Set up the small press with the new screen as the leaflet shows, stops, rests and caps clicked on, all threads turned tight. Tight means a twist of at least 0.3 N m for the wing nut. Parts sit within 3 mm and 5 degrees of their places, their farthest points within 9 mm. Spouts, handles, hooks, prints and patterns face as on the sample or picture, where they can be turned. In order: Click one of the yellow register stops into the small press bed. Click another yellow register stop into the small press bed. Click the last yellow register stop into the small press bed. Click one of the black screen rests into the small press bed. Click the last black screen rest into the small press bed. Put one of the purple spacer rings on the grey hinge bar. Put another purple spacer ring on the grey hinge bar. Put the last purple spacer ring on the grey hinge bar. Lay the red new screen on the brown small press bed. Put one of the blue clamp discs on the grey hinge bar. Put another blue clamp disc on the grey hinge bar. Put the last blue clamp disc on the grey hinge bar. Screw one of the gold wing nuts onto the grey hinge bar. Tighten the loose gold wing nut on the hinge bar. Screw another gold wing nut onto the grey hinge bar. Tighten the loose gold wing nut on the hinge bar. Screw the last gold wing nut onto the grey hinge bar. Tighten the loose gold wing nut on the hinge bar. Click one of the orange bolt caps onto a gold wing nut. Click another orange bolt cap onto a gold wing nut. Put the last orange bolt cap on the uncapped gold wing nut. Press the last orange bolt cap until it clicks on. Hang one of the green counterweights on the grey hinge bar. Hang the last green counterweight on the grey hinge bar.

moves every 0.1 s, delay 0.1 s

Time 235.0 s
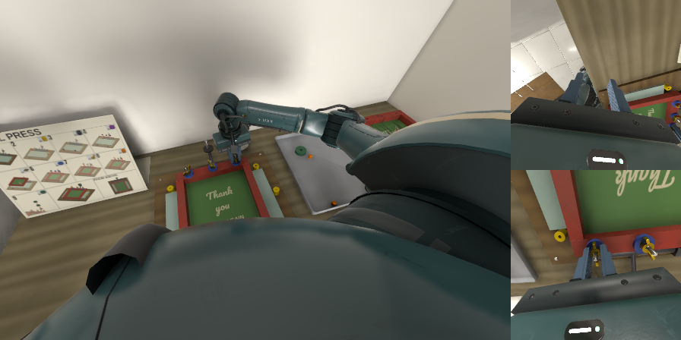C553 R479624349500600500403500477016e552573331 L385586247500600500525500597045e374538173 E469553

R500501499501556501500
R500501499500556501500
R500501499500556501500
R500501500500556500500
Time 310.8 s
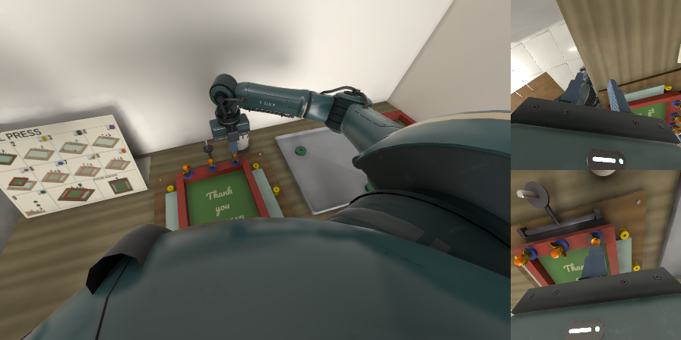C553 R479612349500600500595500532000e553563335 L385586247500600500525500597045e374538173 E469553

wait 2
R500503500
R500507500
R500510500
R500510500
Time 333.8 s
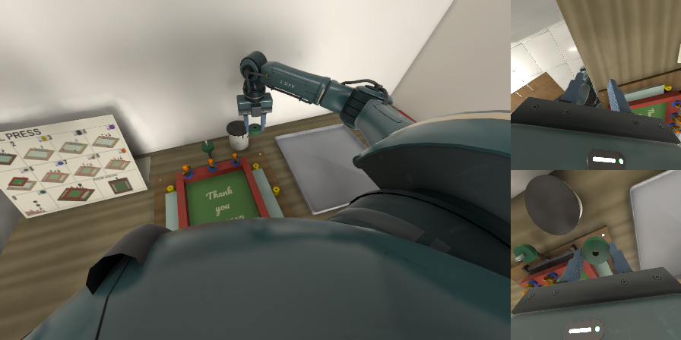C553 R494607373500600500599500515046e562559334 L385586247500600500525500597045e374538173 E469553

R440484496500493500500
R441484495500493500500
R443486495501493500500
R446489496501494501500
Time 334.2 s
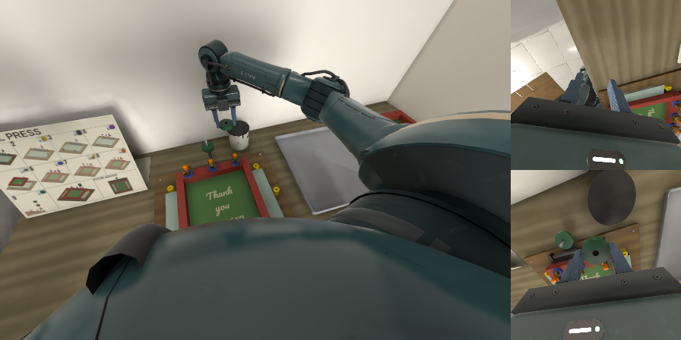C553 R466600371501600500596499527046e532554337 L385586247500600500525500597045e374538173 E469553

R454496497500496501500
R465503498500497500500
R479509499
R491511499
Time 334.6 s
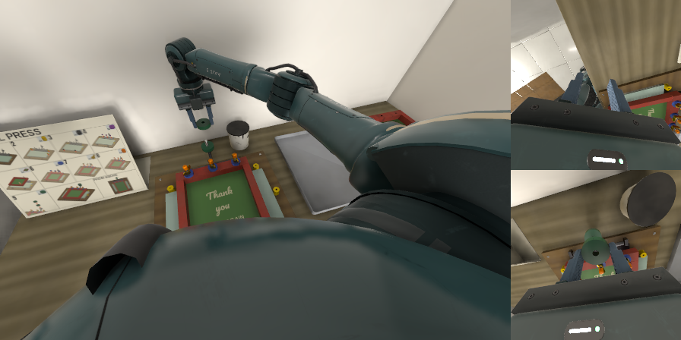C553 R450601370501600500595499531046e515551333 L385586247500600500525500597045e374538173 E469553

R498507500
R500502500
hold
hold
hold
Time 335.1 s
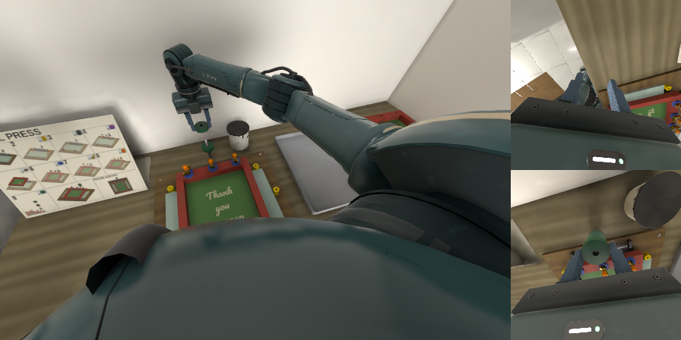C553 R450603370500600500595500531046e514552332 L385586247500600500525500597045e374538173 E469553

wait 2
R501509496
R502519492
R503525492
R502526495
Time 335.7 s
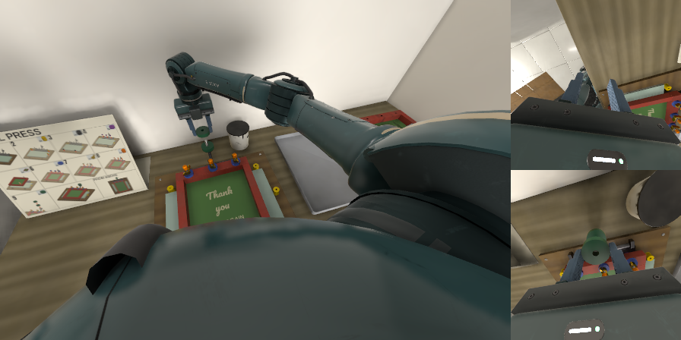C553 R450609368500600500595500531046e517556332 L385586247500600500525500597045e374538173 E469553

R501524497e500514496
R500520499e499512495
R500517500
R500514500
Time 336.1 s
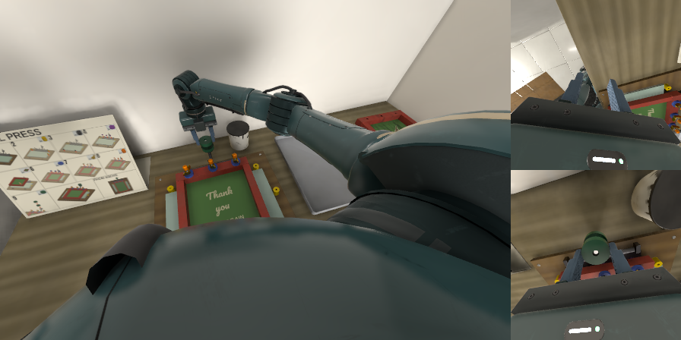C553 R450618367500600500595500531046e516560331 L385586247500600500525500597045e374538173 E469553

R500508500
hold
hold
R500500500500500500520
hold
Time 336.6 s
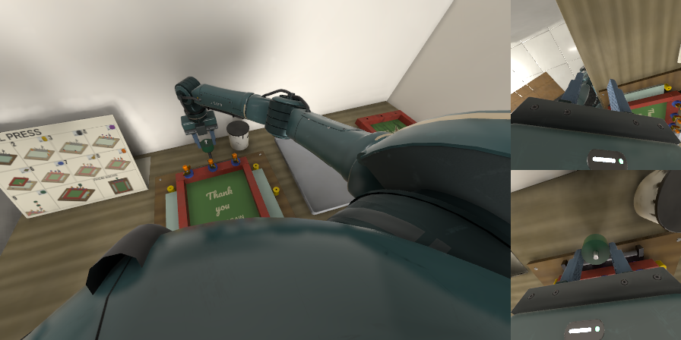C553 R450621367500600500595500531046e516562330 L385586247500600500525500597045e374538173 E469553

hold
hold
hold
hold
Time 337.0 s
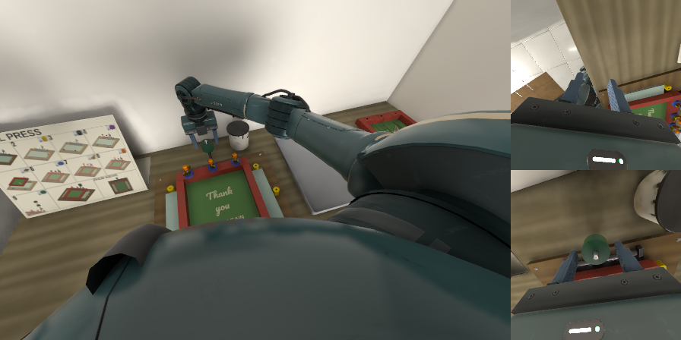C553 R450621367500600500595500531066e516562330 L385586247500600500525500597045e374538173 E469553

R500498500
R500490500
R501479499
R508466497
R518458494
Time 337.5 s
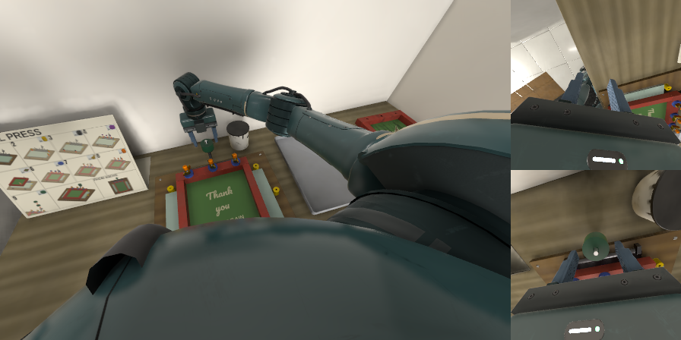C553 R451615367500600500595500531066e519559332 L385586247500600500525500597045e374538173 E469553

R534462488
R547472483
R556483480
R558489480
